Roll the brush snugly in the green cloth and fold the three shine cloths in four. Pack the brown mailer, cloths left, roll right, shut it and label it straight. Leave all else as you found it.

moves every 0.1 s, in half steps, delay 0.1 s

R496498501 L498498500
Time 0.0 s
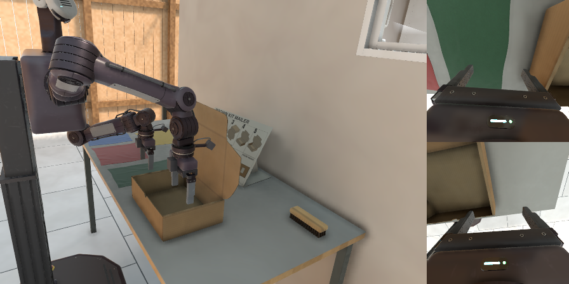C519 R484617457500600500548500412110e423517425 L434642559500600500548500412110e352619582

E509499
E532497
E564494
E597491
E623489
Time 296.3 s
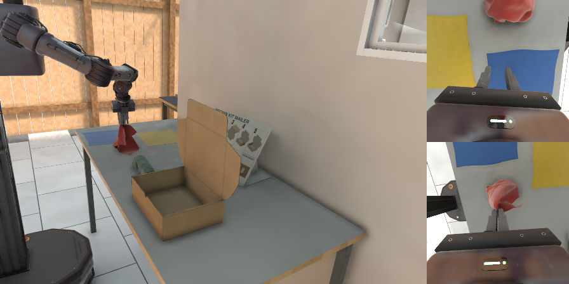C519 R388616634489597522588499548002e394539546 L373638686515595472408503460032e295538701

R508440502495500497500e521440525 L495506479479490493500
R509440500495500497500e520434522 L495506479480492491500
R508442498495500497500e516436520 L495504479481494490500
R508446493e514440512 L496504478481496492500
R508446489496500500500e511442506 L499504477481498492500
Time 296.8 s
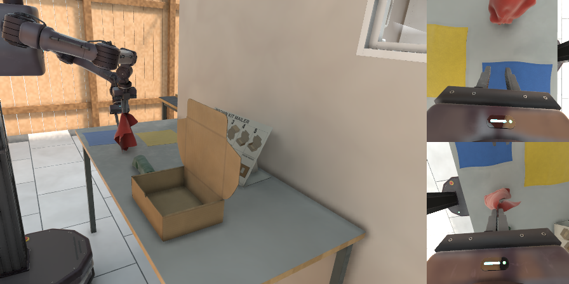C519 R390601635491598517588499548002e399522550 L372640681525586456412501453032e290542700

R511450483e508450502 L499504477484500491500
R513454484498500499500e506450497 L500502479484498491500
R511458483e507448499 L499502481486498492500
R511458483496500498500e501454498 L500502484488498493500
R509462484e500456500 L500502484488500493500
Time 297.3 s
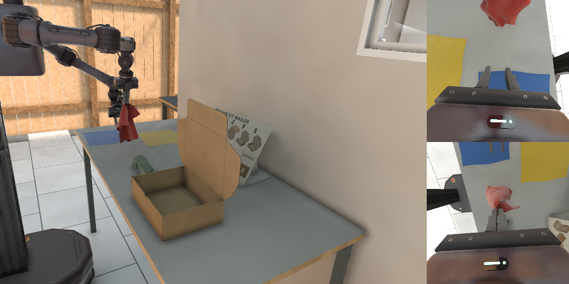C519 R394588631492599514588500548002e401508548 L372641676531577444412501452032e288545699

R508468486e499458497 L501502485489500494500
R506482489
L498498495498500499500
hold
hold
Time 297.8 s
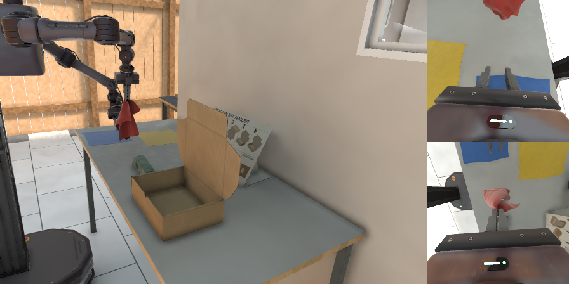C519 R395584630492599514588500548002e401503547 L372642674533573440412501452032e289546698

hold
hold
hold
hold
hold
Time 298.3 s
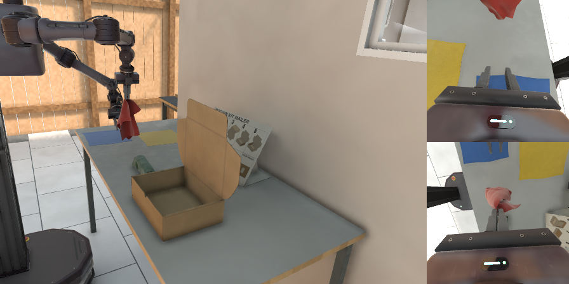C519 R395584630492599514588500548002e401503547 L372642675533573440412501452032e289546698

hold
hold
hold
hold
L502498488493500496500
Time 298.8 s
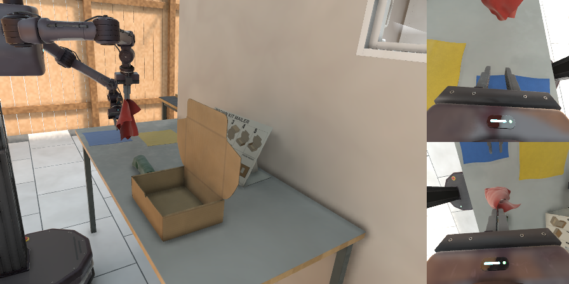C519 R395584630492599514588500548002e401503547 L372642675533573440412501452032e289546698

L507496479486500492500
L510494473482500490500
L512492474479500489500
L514492471477500488500
L513492468475500487500
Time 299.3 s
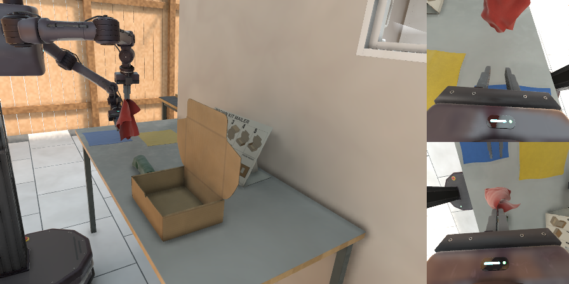C519 R395584630492599514588500548002e401503547 L375641669539558429412500452032e292550694

L511490467475500487500
L511490467475500487500
R497498496 L510492469475500487500
L511492472477498488500
L509492475481498490500
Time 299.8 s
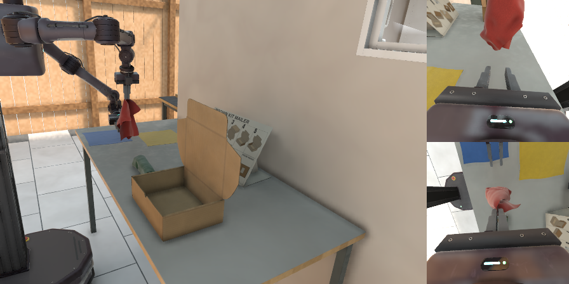C519 R395584630492599514588500548002e401503547 L379639661545535418413500452032e301555687

L504492480486500492500
L502492488491500495500
hold
hold
hold
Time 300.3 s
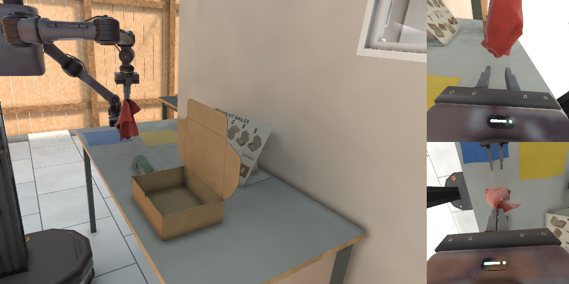C519 R395584630492599514588500548002e401503547 L380638659547526416413499451032e304556683

hold
hold
L496496495
hold
hold
hold
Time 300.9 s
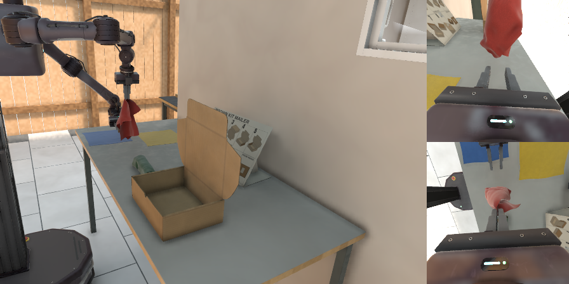C519 R395584630492599514588500548002e401503547 L380638658547527416413499451032e303556684

hold
hold
hold
hold
hold
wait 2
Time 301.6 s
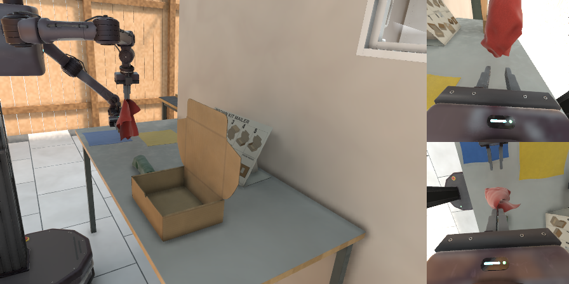C519 R395584630492599514588500548002e401503547 L380638658547527416413499451032e303556684

hold
hold
hold
R499496497500504500500 L499494497
R499496497500508500500e497490510
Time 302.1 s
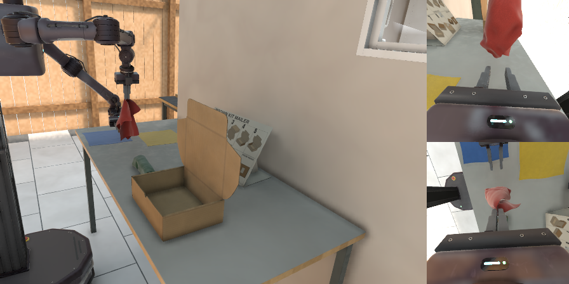C519 R395584630493599514588500547002e401503547 L380638658547527416413499451032e303556684

R499494497499512502500e497484510 L499494497
R496494498499512502500 L499494497498500499500
R497494496499514502500e498488504 L498494499
R499494497499514502500 L499492497
R499492497499514502500e498486504 L499492497499500497500
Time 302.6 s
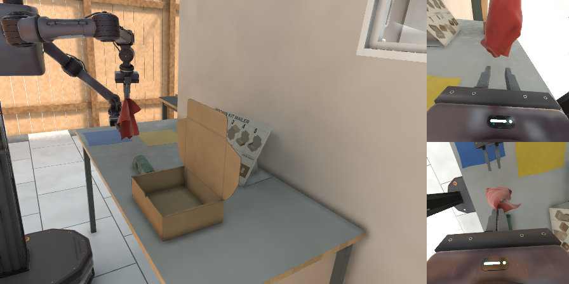C519 R396583629493599514593502536002e400499548 L381637659547526415413499451032e304556684

R496492498499516502500e498486504 L499492497
R497494496499516502500e498494508 L499494497498500499500
R497494496499516502500 L500492500
R499492497499518502500e498490504 L501492498498500499500
R499492497499518502500e495482509 L499492497
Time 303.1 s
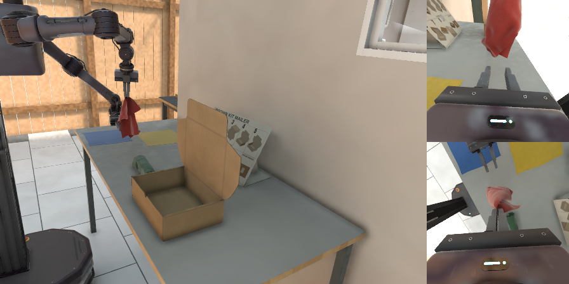C519 R395581629493599514598504520002e400496548 L381636659547524415413500451032e305556683

R499492497498518504500e496486507 L499492497
R498492499498518504500 L501492498498500499500
R496492498499520502500 L501492498
R497492496499520502500 L501490498498500499500
R500492496498520504500 L501490498499500497500
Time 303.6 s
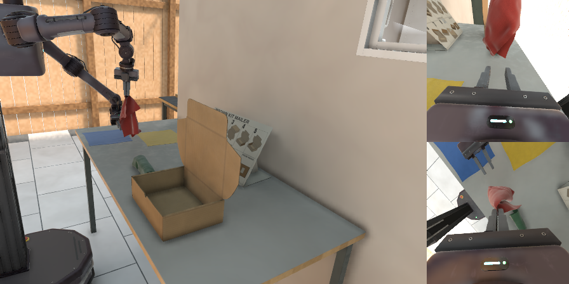C519 R395579630493599513600507502002e400494548 L382635660547522415413500452032e305555683

R499492497498520504500 L501492498499500497500
R496492498499520502500 L501492498498500499500
R496492498499520502500e498490504 L501490498498500499500
R499492497499520502500e496480503 L499490497498500499500
R499490497498520504500e497488505 L499492497498500499500
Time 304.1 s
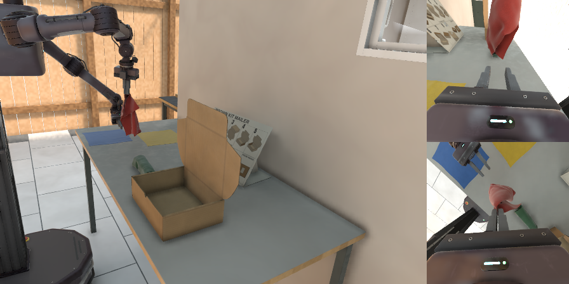C519 R395578630493599513598509483002e399492548 L383633660547520414412500452032e306555683

R497490496498522504500e499496502 L499492497498500499500
R499492497499522502500 L501490498498500499500
R499492497499520502500 L501490498498500499500
R497492496498520504500e498492504 L501492498498500499500
R497492496498520504500e495482504 L500492500498500499500
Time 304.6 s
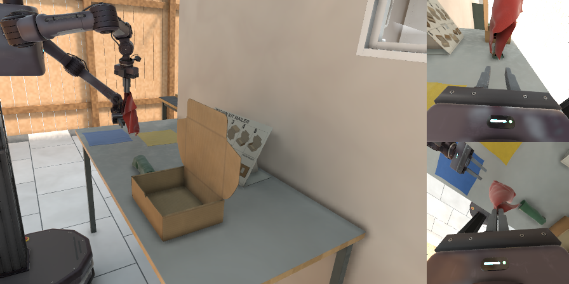C519 R395576629493599513592511463002e399491548 L384632661547518414412500452032e308555682

R497490496499520502500e496488507 L499490497496500498500
R498492499499518502500e499498506 L499492497
R498492499499518502500 L499492497
R499492497499518502500 L501490498499500497500
R497492496498518504500 L501490498
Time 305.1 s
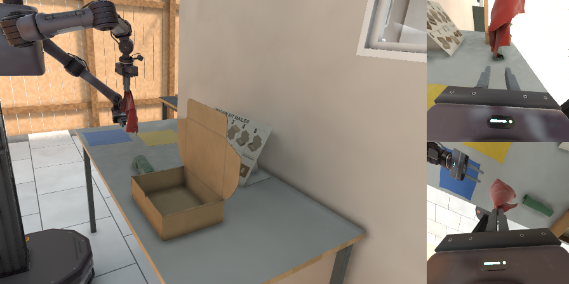C519 R395574630493599513584513447002e399489548 L385630661547515413412500452032e309555681

R497492496498518504500 L499492497498500499500
R499494497499518502500 L499492497
R499494497499516502500 L499492497498500499500
R497492496499516502500 L499492497
R496494498499516502500e498494504 L499492497
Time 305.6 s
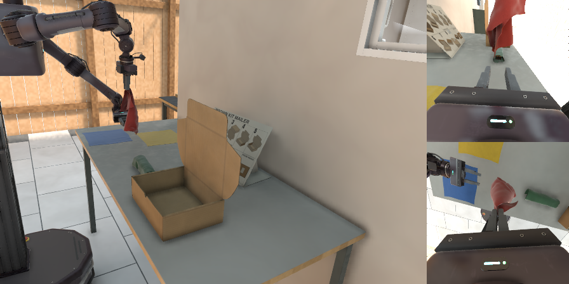C519 R395572629493599513574514434002e399490547 L386629661547514413412500452032e309555681

R498494499499514502500 L499492497498500499500
R499494497499512502500e496488503 L498492499
R497494496499512502500 L499494497
R497494496499512502500 L499492497
R496494498500510500500
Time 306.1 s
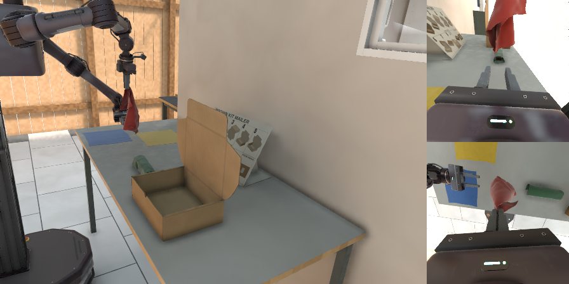C519 R395571629493599513564514425002e398488547 L386628662547513413412500452032e310555681

R499496497500506500500 L497494496498500499500
hold
hold
hold
hold
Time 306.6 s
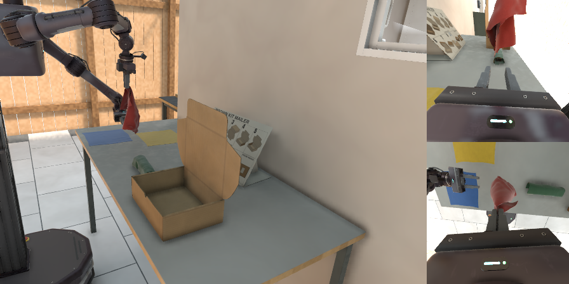C519 R396570629493599513562514423002e398488547 L386628662547512413412500452032e310555680

hold
R497500496
hold
hold
hold
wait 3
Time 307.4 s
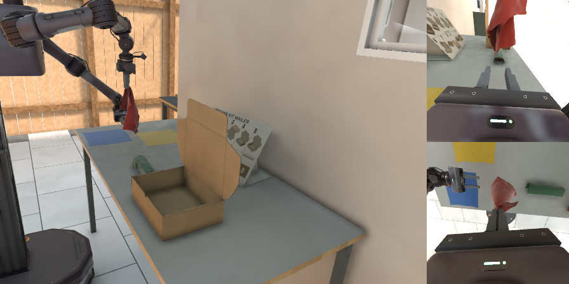C519 R395571629493599513562514423002e398488547 L386628662547512413412500452032e310555680

hold
hold
hold
L505496487
L512496477
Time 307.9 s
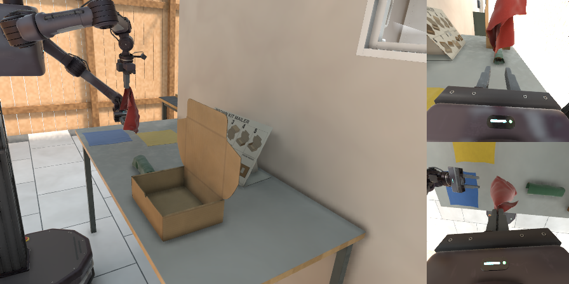C519 R395571629493599513562514423002e398488547 L387628661547512413412500452032e311555680

L518496471
L520496468
L521496461
L521498461502500501497
L522498460
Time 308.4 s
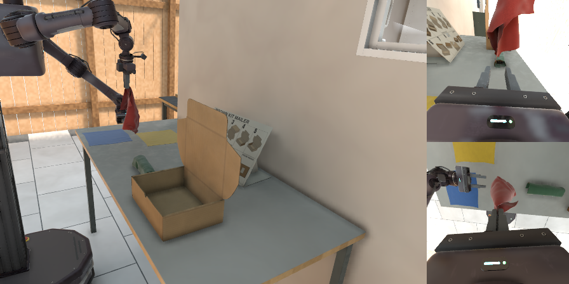C519 R395571629493599513562514423002e398488547 L393628653547512413412500453032e314556676

L521496457
L519498456
L518500458
L517500461
L515498465
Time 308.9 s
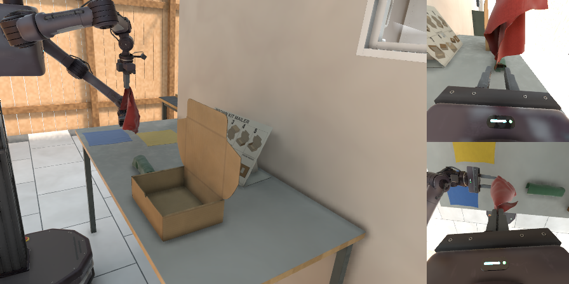C519 R395571629493599513562514423002e398488547 L400629642547513413412500453029e317557671

L513498468500498500500e517502473
L508498473
L502498483
hold
L495496497
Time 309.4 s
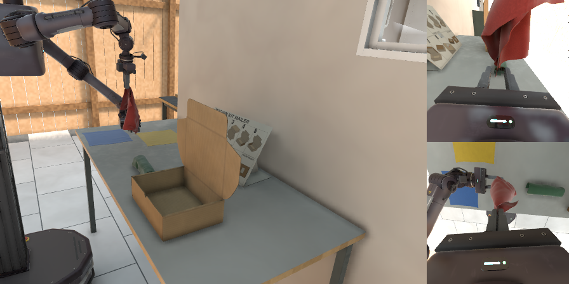C519 R396571629493599513562514423002e398488547 L403629637548513413412500452029e319557667

hold
hold
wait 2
L494494499
hold
hold
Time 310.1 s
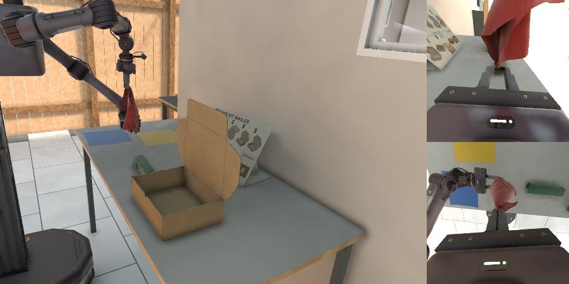C519 R396571629493599513562514423002e398488547 L402629637548513413412500452029e319557668

hold
L495496497501500498471
hold
L495496497500500500500
hold
hold
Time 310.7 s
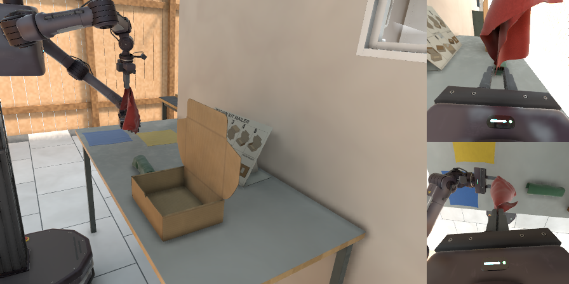C519 R396571629493599513562514423002e398488547 L402629637548512413412500452009e319557668

hold
hold
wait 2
R498500495503494499500 L490490506502500501500
R500500491504488500500e500496491 L483486518505500503500
R503502490505484498500 L479482525507500504500
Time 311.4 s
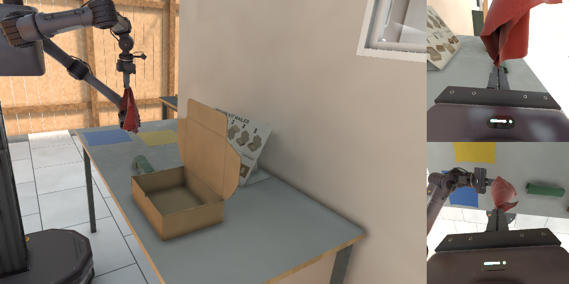C519 R396571629493599514565515425002e398487546 L402629638548514413412500452002e316557671

R505500491505482498500 L480480524507500504500
R503502490507480499500 L478480524507500504500
R504504488507480499500 L478478524509500505500
R505506487507478499500 L479476525509500505500
R505506487507478499500 L480474524509500505500
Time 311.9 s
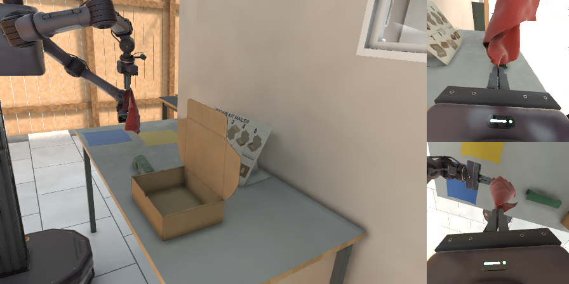C519 R397572626491598518577518440002e399488540 L397624646547522415412500452002e306555683

R505508487508476498500 L481472522511500506500
R505510487508474498500 L481470519511500506500
R506510485508476498500 L482466517511502506500
R507512483511476497500 L484464516510502507500
R510516482514474496500e499504472 L485460515510500507500
